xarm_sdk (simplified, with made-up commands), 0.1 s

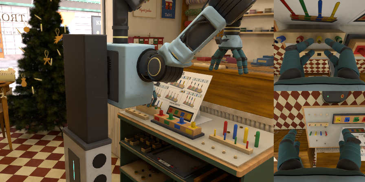R 390 -271 356, 0 0 -100, 0 100 0, 112, tips 19 -66 131, 19 66 131, -19 66 131, -19 -66 131. L 426 257 79, 0 0 -100, 0 -100 0, 26, tips 19 21 131, 19 -21 131, -19 -21 131, -19 21 131. Base. Camera -483 -801 481, 60 77 -23, 79 -61 1
right.set_servo_cartesian([390.3, -270.6, 355.8, 179.9, -0.1, 179.9])
right.set_gripper_position(850)
right.move_thumb(18.6, -65.9, 131.2)
right.move_index(18.6, 65.7, 131.2)
right.move_middle(-18.6, 65.7, 131.2)
right.move_ring(-18.6, -65.7, 131.2)
left.set_servo_cartesian([425.7, 256.8, 78.8, 179.8, -0.2, 0.1])
left.set_gripper_position(201)
left.move_thumb(18.6, 21.2, 130.5)
left.move_index(18.6, -21.5, 130.5)
left.move_middle(-18.6, -21.2, 131.0)
left.move_ring(-18.6, 21.5, 131.2)
base.move(0.0, 0.0, 0.0)

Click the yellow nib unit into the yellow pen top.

right.set_servo_cartesian([390.2, -270.5, 355.9, 179.9, -0.1, 179.9])
left.set_servo_cartesian([425.3, 256.5, 80.3, 179.8, -0.2, 0.1])
left.set_gripper_position(132)
left.move_thumb(18.6, 16.2, 131.5)
left.move_index(18.6, -17.5, 131.5)
left.move_middle(-18.6, -17.2, 131.0)
left.move_ring(-18.6, 17.5, 131.2)
